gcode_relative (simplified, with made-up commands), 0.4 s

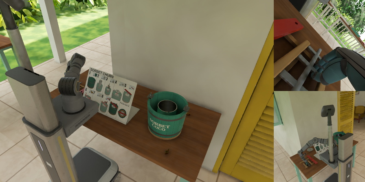R 285 368 742, -7 0 -100, -100 0 7, 4, tips 13 29 104, 18 46 105, 5 46 105. Base. Camera -534 -837 1700, 69 43 -59, 53 -85 1

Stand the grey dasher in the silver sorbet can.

G91 G1 X1.2 Y0.3 Z14.4 A0.0 B0.0 C-0.5 S0.0
M100 (index) -0.4 -1.0 -0.1
